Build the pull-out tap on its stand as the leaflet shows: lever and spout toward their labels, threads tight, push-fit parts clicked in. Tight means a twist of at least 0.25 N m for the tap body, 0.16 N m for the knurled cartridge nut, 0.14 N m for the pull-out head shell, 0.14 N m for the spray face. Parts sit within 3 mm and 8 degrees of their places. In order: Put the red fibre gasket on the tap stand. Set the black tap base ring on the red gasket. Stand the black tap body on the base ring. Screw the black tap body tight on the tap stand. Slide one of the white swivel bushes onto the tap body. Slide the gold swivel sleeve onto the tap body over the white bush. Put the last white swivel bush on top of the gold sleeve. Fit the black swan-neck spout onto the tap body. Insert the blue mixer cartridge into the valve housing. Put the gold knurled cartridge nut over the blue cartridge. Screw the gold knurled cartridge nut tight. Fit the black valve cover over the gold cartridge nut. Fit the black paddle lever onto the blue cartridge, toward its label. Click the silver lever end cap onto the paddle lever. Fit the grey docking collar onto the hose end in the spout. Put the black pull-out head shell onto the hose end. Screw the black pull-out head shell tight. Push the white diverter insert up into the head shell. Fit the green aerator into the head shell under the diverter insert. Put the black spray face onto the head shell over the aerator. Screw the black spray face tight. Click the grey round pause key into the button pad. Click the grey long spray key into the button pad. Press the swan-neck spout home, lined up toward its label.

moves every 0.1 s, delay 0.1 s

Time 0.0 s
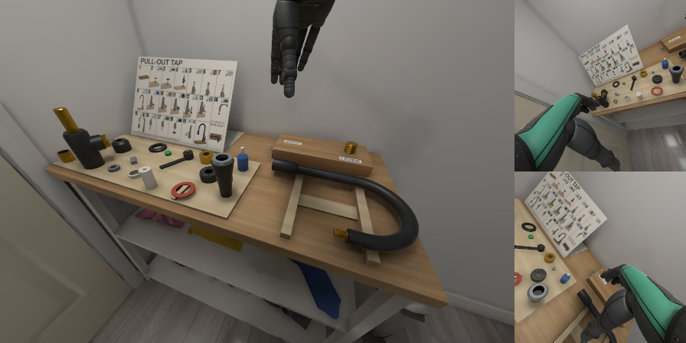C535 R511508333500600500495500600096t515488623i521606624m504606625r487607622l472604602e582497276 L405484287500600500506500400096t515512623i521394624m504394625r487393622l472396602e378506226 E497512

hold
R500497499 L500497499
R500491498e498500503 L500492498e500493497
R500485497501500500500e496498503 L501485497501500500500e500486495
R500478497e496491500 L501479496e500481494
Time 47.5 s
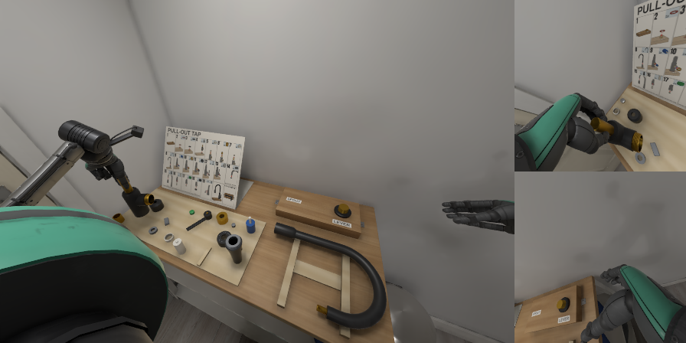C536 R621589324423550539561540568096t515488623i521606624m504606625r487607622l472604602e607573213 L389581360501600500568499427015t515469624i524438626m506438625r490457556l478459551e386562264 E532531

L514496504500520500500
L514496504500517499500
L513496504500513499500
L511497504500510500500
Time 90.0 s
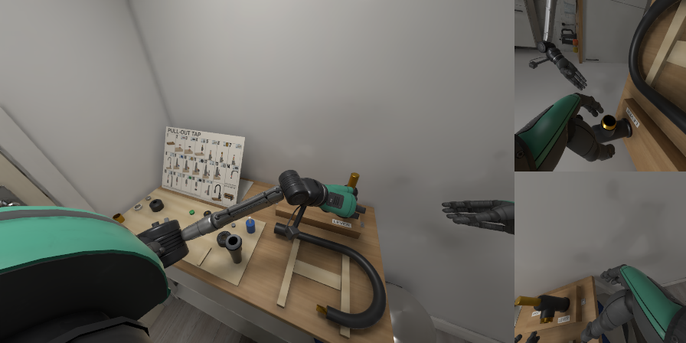C536 R621589324423550539561540568096t515488623i521606624m504606625r487607622l472604602e607573213 L552596341529574561408504539062t515492625i523415625m507414626r490460566l478461559e438587306 E532531

L450503511481479506500
L444504511480479506500
L440504511480480506500e468490494
L438504510480482506500e466488492
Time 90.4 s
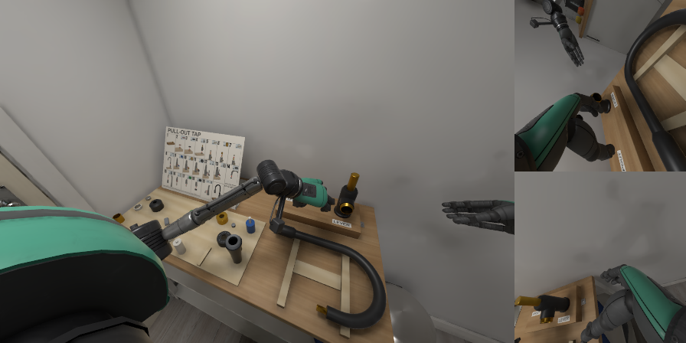C536 R621589324423550539561540568096t515488623i521606624m504606625r487607622l472604602e607573213 L533598344510588547401504514062t515492625i523415625m507414626r490460566l478461559e429585305 E532531

L437504509481485506500e464485491
L437505508482486505500e462482488
L437506507484487505500e463481484
L437507506485487504500e465483479
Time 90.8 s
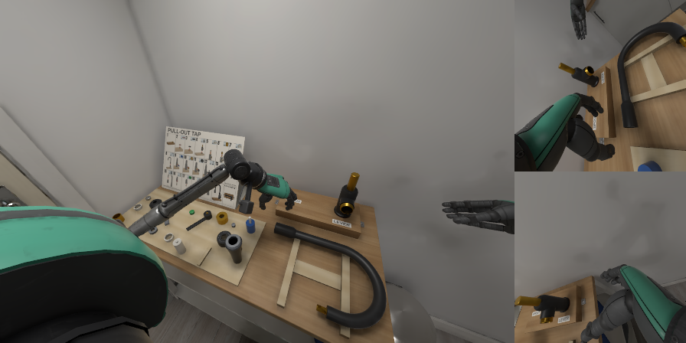C536 R621589324423550539561540568096t515488623i521606624m504606625r487607622l472604602e607573213 L503601347494598519401497488062t515492625i523415625m507414626r490460566l478461559e410577298 E532531

L436508504487487503500e468488474
L436509502489487502500e473496468
L436510501490487501500e480503464
L436510499492486500500e486508459
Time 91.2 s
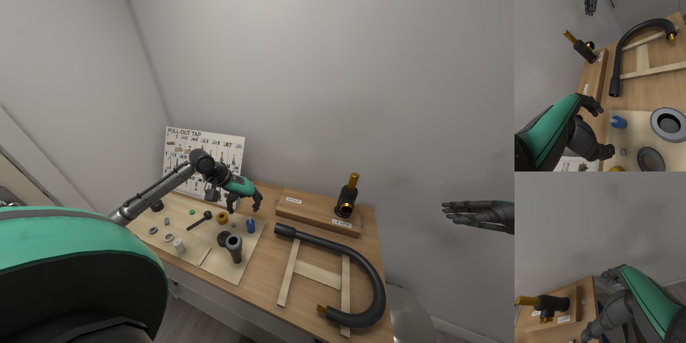C536 R621589324423550539561540568096t515488623i521606624m504606625r487607622l472604602e607573213 L477604348490600500405490471062t515492625i523415625m507414626r490460566l478461559e399575285 E532531

L436511497494485500500
L435511496497484500500
L435512494499483500500
L437511492501482499500
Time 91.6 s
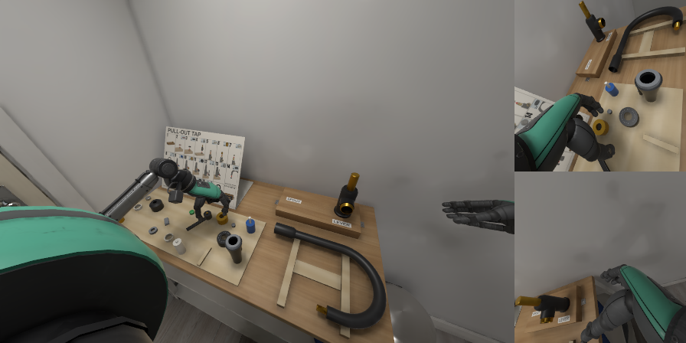C536 R621589324423550539561540568096t515488623i521606624m504606625r487607622l472604602e607573213 L454608347493599491412489454062t515492625i523415625m507414626r490460566l478461559e396579271 E532531

L439511491503482498500
L444510491504482498500
L450511491505484498500
L459512492505486498500
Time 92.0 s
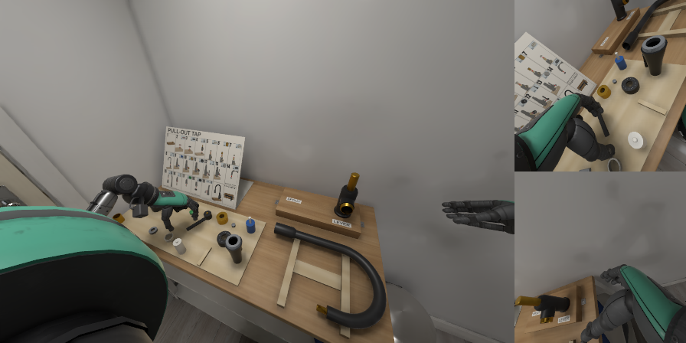C536 R621589324423550539561540568096t515488623i521606624m504606625r487607622l472604602e607573213 L429612343498600493426494433062t515492625i523415625m507414626r490460566l478461559e398583252 E532531

L468515493504489499500
L479516495503493499500
L489516497502496500500
L496510499
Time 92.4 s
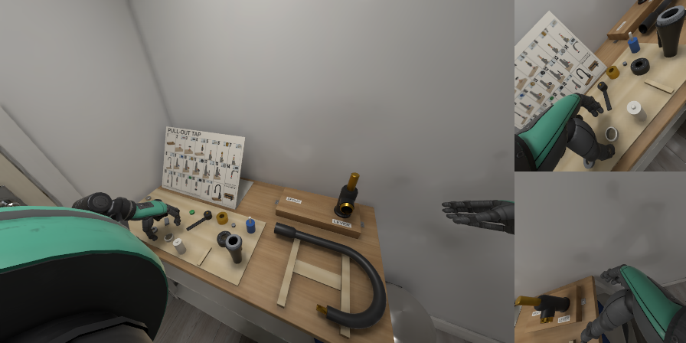C536 R621589324423550539561540568096t515488623i521606624m504606625r487607622l472604602e607573213 L416618340502600499438500422062t515492625i523415625m507414626r490460566l478461559e403585242 E532531

L499504500
hold
hold
L501504500t500499500i500503500m500503500
L501509500t500493500i500505500m500505500
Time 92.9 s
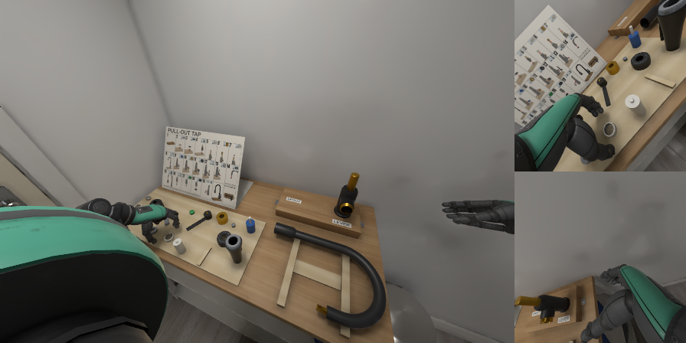C536 R621589324423550539561540568096t515488623i521606624m504606625r487607622l472604602e607573213 L414621340501600500439501421062t515492625i523415625m507414626r490460566l478461559e404586241 E532531

L501512500t500497500i500505500m500505500
L500512500t500497500i500505500m500505500
L500511500500499499500t500497500m500504500
L500509500
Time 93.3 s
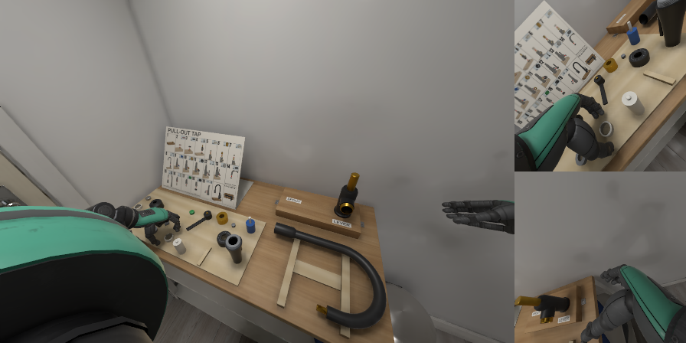C536 R621589324423550539561540568096t515488623i521606624m504606625r487607622l472604602e607573213 L415626340501600500439501421051t515488625i523422625m506421626r490460566l478461559e405587240 E532531

L500504500500500500500t500501499
Lt500492499i500505500m500505499r500500499
Lt500498500i501500500m500500499r501500500
L500500500i500499500m500499500r500500501
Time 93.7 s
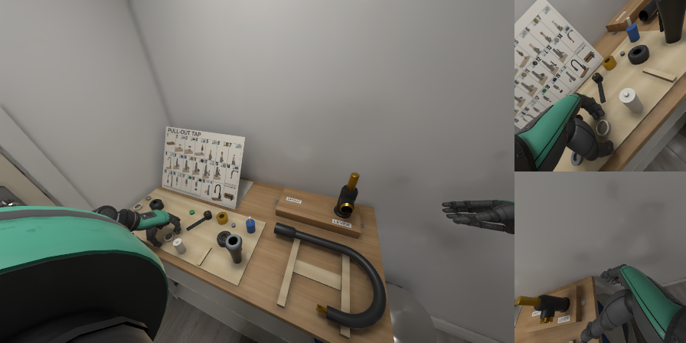C536 R621589324423550539561540568096t515488623i521606624m504606625r487607622l472604602e607573213 L415628340502600500439501420046t515485624i523424625m506424625r490460566l478461559e405587240 E532531

Lt500499500i500503500m500503500r500500501
Lt500495500i500505500
Li500505500m500505500
Lt500495500i500505500m500505500
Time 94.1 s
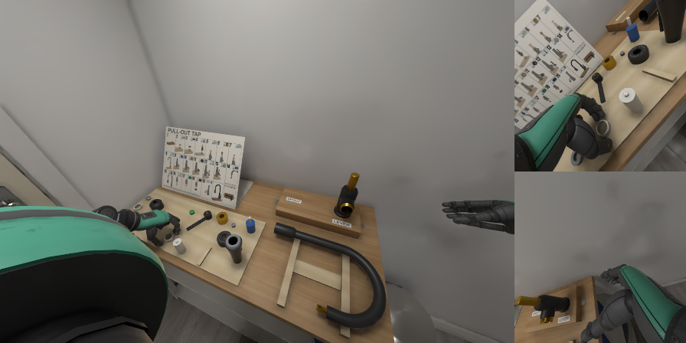C536 R621589324423550539561540568096t515488623i521606624m504606625r487607622l472604602e607573213 L415628340502600500439501420037t515480624i524428625m506427625r490460566l478461559e405587240 E532531

Lt500496500i500505500m500505500
Lt500496500i500505500m500505500
Lt499496500i500505500m500505500
Lt499495500i500505500m500505500
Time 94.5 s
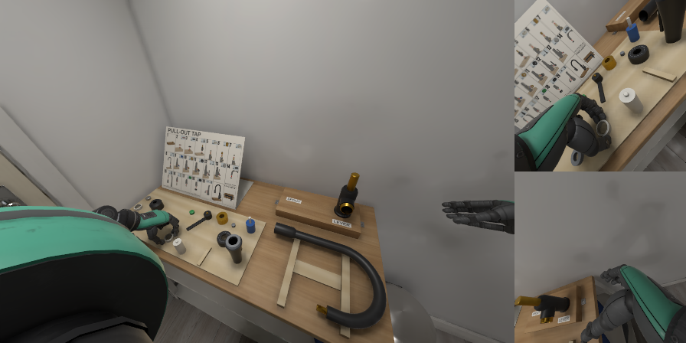C536 R621589324423550539561540568096t515488623i521606624m504606625r487607622l472604602e607573213 L415628340502600500439501420027t516475625i524434625m506433625r490460566l478461559e405587240 E532531

Lt500499500i500501500m500501500
Lt501493498i499502499m500502499r500500499
Lt502487496i499504498m500505497r500500497l501500498
Lt502484496i499507498m499507497
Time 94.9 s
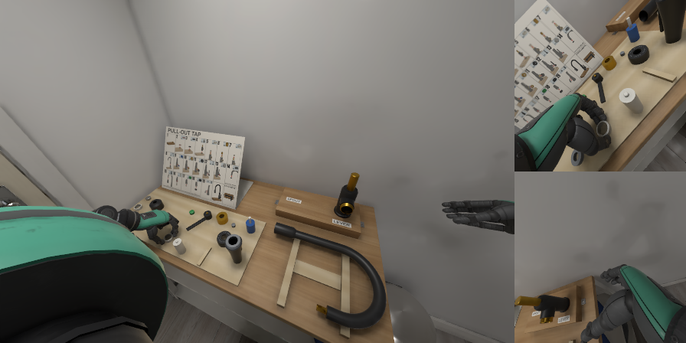C536 R621589324423550539561540568096t515488623i521606624m504606625r487607622l472604602e607573213 L415628340502600500439501420026t515475625i524435626m506434626r490460566l478461559e405587241 E532531

Lt501486496r500500497l501499497
Lt501486497r500500497
Lr500500497l501500498
Lr500500497l500500498
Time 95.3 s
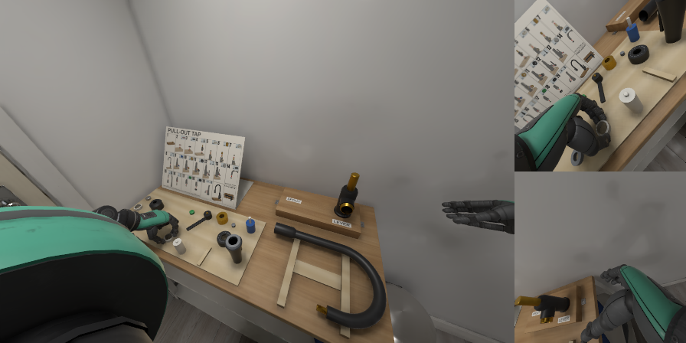C536 R621589324423550539561540568096t515488623i521606624m504606625r487607622l472604602e607573213 L415628340502600500439501420024t516473624i524435625m506434625r490460562l479460556e405587240 E532531

hold
Lr500500497l500500498
hold
L500498500r500499498l500499498
L500496500
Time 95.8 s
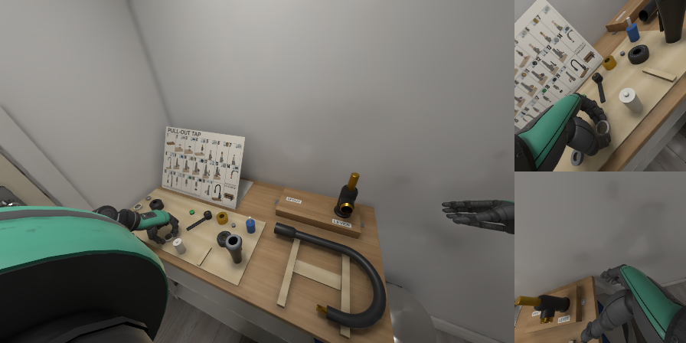C536 R621589324423550539561540568096t515488623i521606624m504606625r487607622l472604602e607573213 L415628340502600500439501420024t516473624i524435625m506434625r490460558l479460553e405587240 E532531

L500494500
L501491500r499499499l500499499
L504485501
L510479503499501499500
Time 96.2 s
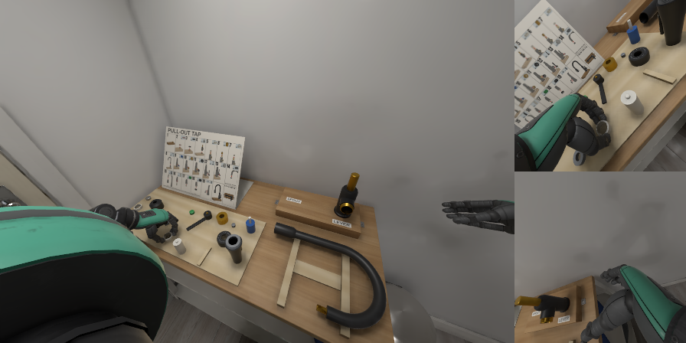C536 R621589324423550539561540568096t515488623i521606624m504606625r487607622l472604602e607573213 L415625340502600500439501420024t516473624i524435625m506434625r490459557l478459552e405587241 E532531

L522479506498503498500t500487497r500499499
L534483509498504497500
L546487512498504497500
L553490513498505497500
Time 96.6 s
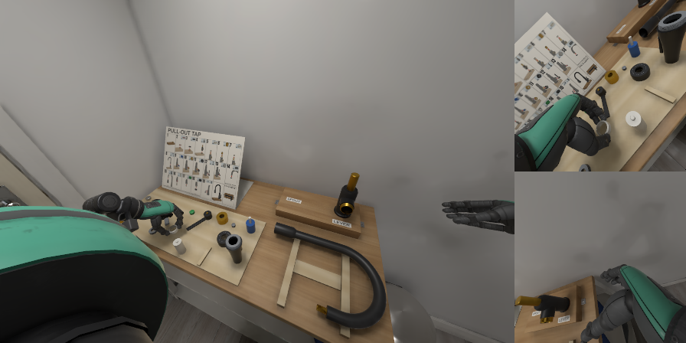C536 R621589324423550539561540568096t515488623i521606624m504606625r487607622l472604602e607573213 L424618343504600498437501423024t515473624i524435625m506434625r490458556l478459551e403586245 E532531

L559490514498505497500
L561488513498505497500
L563485512498505497500
L563484511499505498500
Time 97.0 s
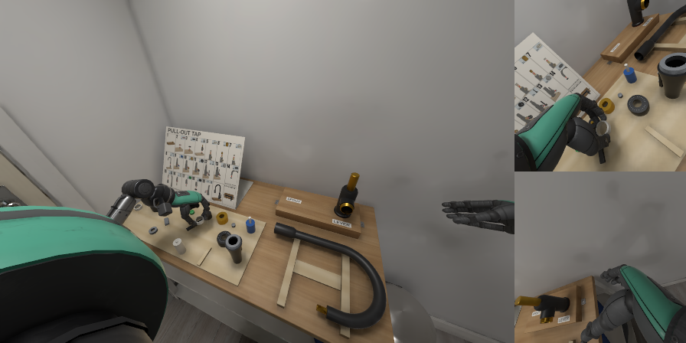C536 R621589324423550539561540568096t515488623i521606624m504606625r487607622l472604602e607573213 L447613348507600494431501427024t515473624i524435625m506434625r490458556l478459551e403587258 E532531

L563482510500505498500
L562480509500505498500
L562479508500504499500
L562479507501503499500e523497546
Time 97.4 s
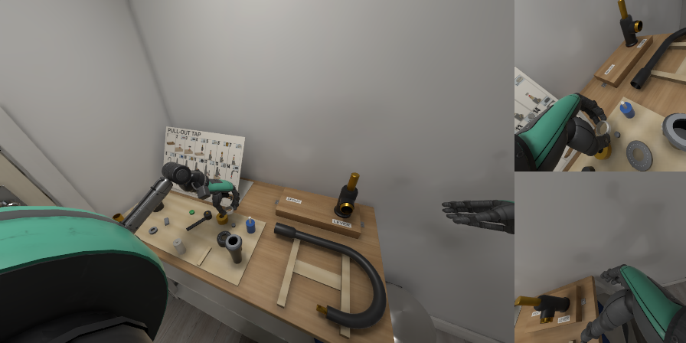C536 R621589324423550539561540568096t515488623i521606624m504606625r487607622l472604602e607573213 L476605353508599492426501433024t515473624i524435625m506434625r490458556l478459551e407586282 E532531

L562478506501503498500e530499543
L562478505502503498500e536500541
L563478505503503498500e541500538
L563478504503503498500e547500534
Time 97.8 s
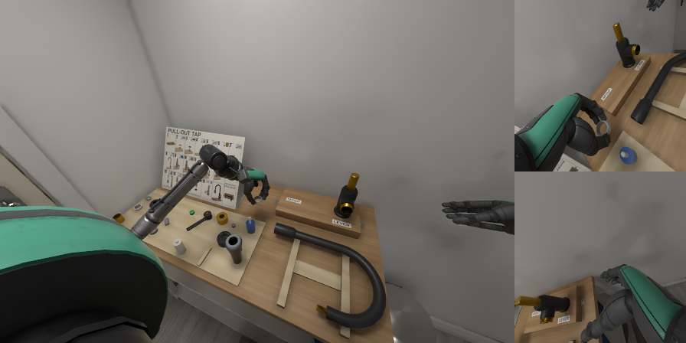C536 R621589324423550539561540568096t515488623i521606624m504606625r487607622l472604602e607573213 L499597355508599492423502436024t515473624i524435625m506434625r490458556l478459551e417585295 E532531

L563477503503503498500e551498530
L563477502503502499500e554496526
L563477501503502499500
L564476501503502500500
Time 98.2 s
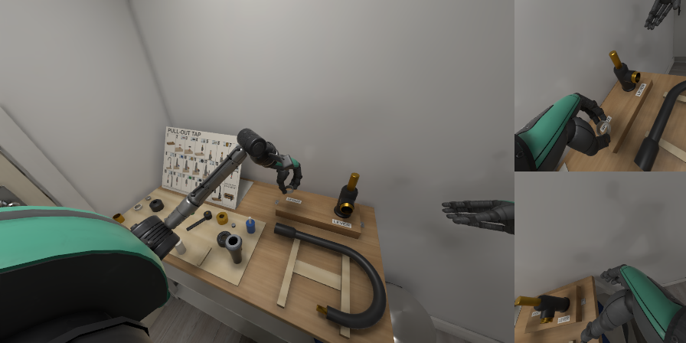C536 R621589324423550539561540568096t515488623i521606624m504606625r487607622l472604602e607573213 L528587357509600496421505439024t515473624i524435625m506434625r490458556l478459551e443583311 E532531

L562475501503502501500
L560474500502501502500
L555476500501500502500
L550478499501500503500
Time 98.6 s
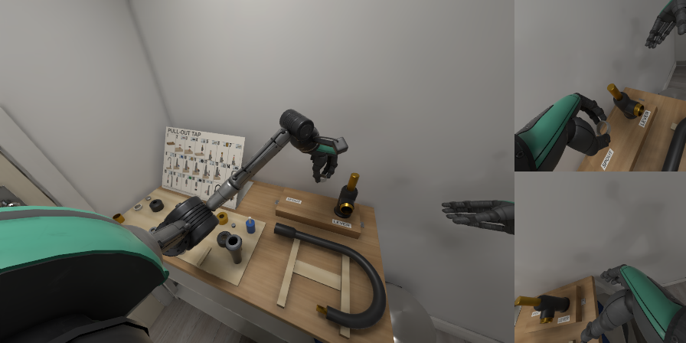C536 R621590324423550539561540568096t515488623i521606624m504606625r487607622l472604602e607573213 L552577357506600499419504441024t515473624i524435625m506434625r490458556l478459551e466574317 E532531

L542484499501501503500
L536490499501501502500e530477502
L526501499500500501500e516483503
L516508500500500501500e508491502
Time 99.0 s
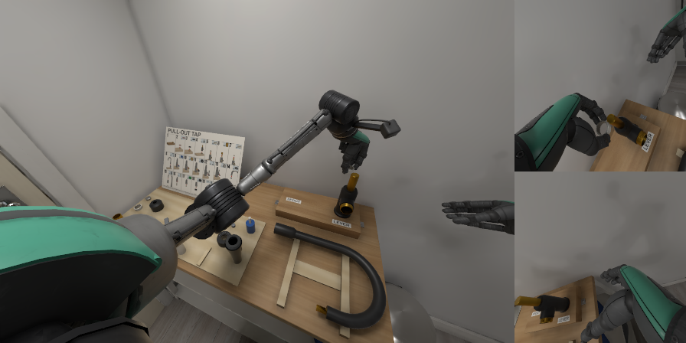C536 R621590324423550539561540568096t515488623i521606624m504606625r487607622l472604602e607573213 L567572357501600499419501441024t515473624i524435625m506434625r490458556l478459551e478566319 E532531

L507508500
Lt502486496i499507498r500499500
hold
hold
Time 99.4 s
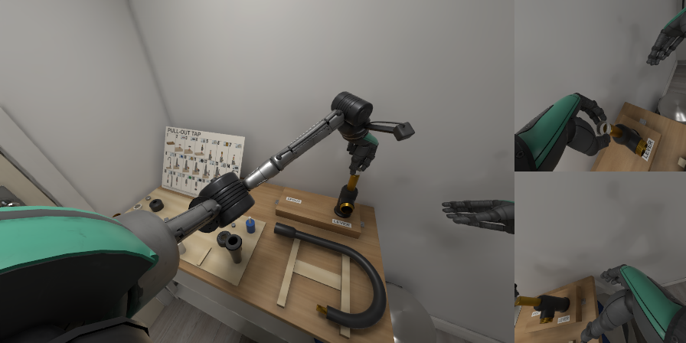C536 R621589324423550539561540568096t515488623i521606624m504606625r487607622l472604602e607573213 L572574357500600499419500441023t515473624i524435625m506434625r490457556l478459551e480564319 E532531

L500502500
L501504500499500499500
L501504500
L501502499499500500500
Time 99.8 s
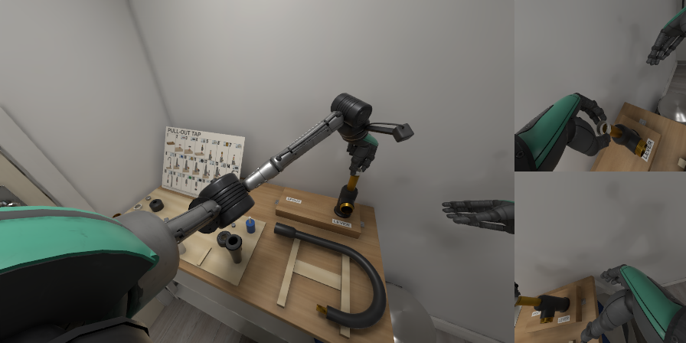C536 R621589324423550539561540568096t515488623i521606624m504606625r487607622l472604602e607573213 L572575357501600499419500441023t515473624i524435625m506434625r490457556l478458551e480564319 E532531

L500502499499500500500
L500503499
L500504500
L500505500
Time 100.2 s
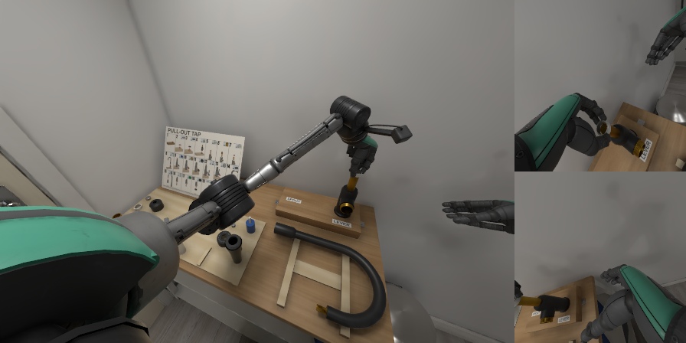C536 R621589324423550539561540568096t515488623i521606624m504606625r487607622l472604602e607573213 L572576357501600498419500441023t515473624i524435625m506434625r490457556l478458551e480565318 E532531

L500508500
L500510500
L499512500
L499514499
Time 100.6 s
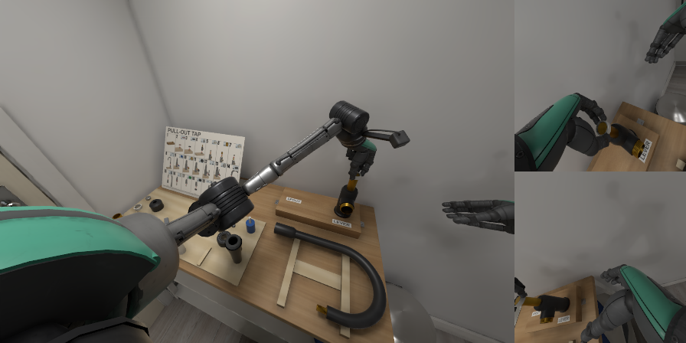C536 R621589324423550539561540568096t515488623i521606624m504606625r487607622l472604602e607573213 L572580357501600498419500441023t515473624i524435625m506434625r490457556l478458551e479567318 E532531

L500516499
L500518499
L499517500
L499513500
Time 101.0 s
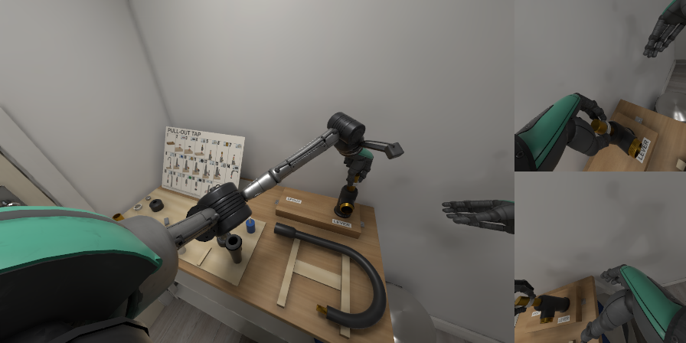C536 R621589324423550539561540568096t515488623i521606624m504606625r487607622l472604602e607573213 L572586357501600498419500441023t515473624i524435625m506434625r490457556l478458551e478570316 E532531

L499510499
L500507499
L500504499
L500502500
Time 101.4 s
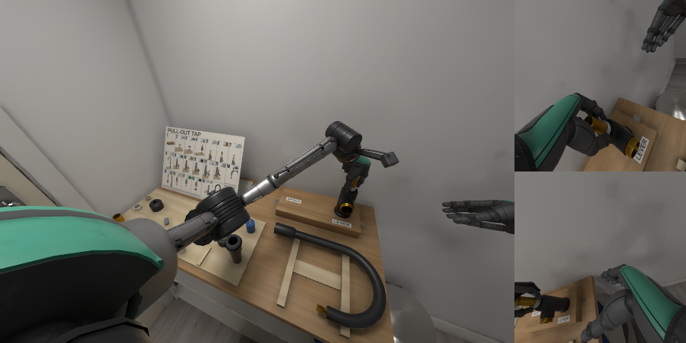C536 R621589324423550539561540568096t515488623i521606624m504606625r487607622l472604602e607573213 L572590357501600498419500441023t515473624i524435625m506434625r490457556l478458551e477571316 E532531

hold
hold
Lt500487497i499508498m501507498
L499501499
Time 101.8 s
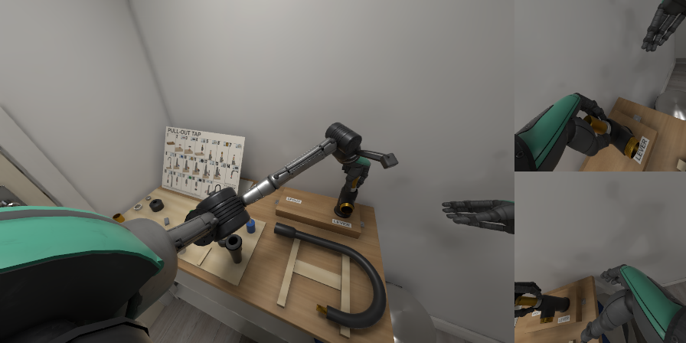C536 R621589324423550539561540568096t515488623i521606624m504606625r487607622l472604602e607573213 L572591357501600498419500441023t515473624i524435625m506434625r490457556l478458551e477571316 E532531

hold
hold
Lt501490497i499506498m500505498
Lt500497499i500502499m500502499
Lt500501500i500499500m500499500
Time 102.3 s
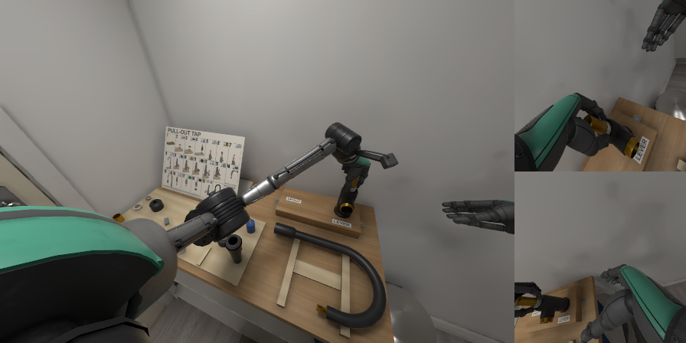C536 R621589324423550539561540568096t515488623i521606624m504606625r487607622l472604602e607573213 L572591357501600498419500441025t514474624i524435625m507433625r490457556l478458551e477572316 E532531

L500500499t500501500i500499500m500499500
Lt500502500i500498500m500498500
Lt500502500i500498500m500498500
L500500500t500505500i500493500m500494500r500501501l500501501
Lt501508500i500490500m500489500r500500503l501502503
Lm499489500r500501504l501502505
